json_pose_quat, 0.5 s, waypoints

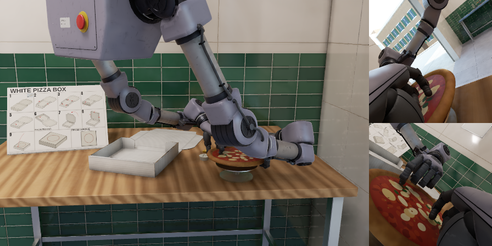R 495 -150 74, 9 40 -91, 21 89 41, 34, tips 15 13 111, 24 80 113, 5 44 74, -11 40 66, -27 38 59. L 436 -30 74, -9 -39 -91, 21 89 -41, 34, tips 16 -13 111, 24 -80 112, 5 -43 74, -11 -40 66, -27 -38 59. Base. Camera -529 -830 506, 68 69 -24, 71 -70 0
{"right": {"position": [0.495, -0.150, 0.074], "rotation": [0.023, 0.112, 0.971, 0.210], "gripper": 0.034, "thumb": [0.015, 0.013, 0.111], "index": [0.024, 0.080, 0.113], "middle": [0.005, 0.044, 0.074], "ring": [-0.011, 0.040, 0.066], "little": [-0.027, 0.038, 0.059]}, "left": {"position": [0.436, -0.030, 0.074], "rotation": [0.023, -0.112, -0.972, 0.206], "gripper": 0.034, "thumb": [0.016, -0.013, 0.111], "index": [0.024, -0.080, 0.112], "middle": [0.005, -0.043, 0.074], "ring": [-0.011, -0.040, 0.066], "little": [-0.027, -0.038, 0.059]}, "base": [0.000, 0.000, 0.000]}

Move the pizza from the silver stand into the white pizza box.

{"right": {"position": [0.465, -0.118, 0.095], "rotation": [0.003, 0.025, 0.977, 0.210], "gripper": 0.033, "middle": [0.005, 0.044, 0.075]}, "left": {"position": [0.387, -0.010, 0.094], "rotation": [0.003, -0.023, -0.978, 0.206], "gripper": 0.033, "middle": [0.005, -0.043, 0.075], "ring": [-0.011, -0.039, 0.066]}}
